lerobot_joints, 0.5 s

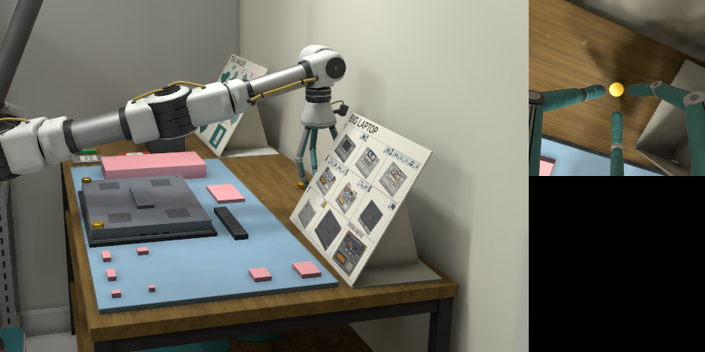R joints 128 22 -86 23 -93 103 -81, 855 -274 57, 3 0 -100, -14 -99 0, 34, tips 0 -23 199, 20 12 200, -20 12 199. Torso joints 86. Base. Camera 229 -1886 553, 28 92 -27, 96 -29 1
{"j1.pos": 127.9, "j2.pos": 21.6, "j3.pos": -86.5, "j4.pos": 23.2, "j5.pos": -93.4, "j6.pos": 103.5, "j7.pos": -80.6, "grip.pos": 19, "thumb_x.pos": 0.0, "thumb_y.pos": -23.5, "thumb_z.pos": 199.3, "index_x.pos": 20.3, "index_y.pos": 11.7, "index_z.pos": 199.6, "middle_x.pos": -20.2, "middle_y.pos": 11.9, "middle_z.pos": 199.4, "t1.pos": 85.9, "forward.pos": 0.0, "left.pos": 0.0, "turn_left.pos": 0.0}

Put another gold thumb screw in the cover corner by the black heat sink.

{"j1.pos": 127.2, "j2.pos": 22.2, "j3.pos": -86.4, "j4.pos": 24.4, "j5.pos": -93.4, "j6.pos": 102.6, "j7.pos": -80.0, "grip.pos": 20, "thumb_x.pos": 0.0, "thumb_y.pos": -23.5, "thumb_z.pos": 199.2, "index_x.pos": 20.6, "index_y.pos": 11.4, "index_z.pos": 199.6, "middle_x.pos": -20.4, "middle_y.pos": 12.1, "middle_z.pos": 199.4, "t1.pos": 85.9, "forward.pos": 0.0, "left.pos": 0.0, "turn_left.pos": 0.0}
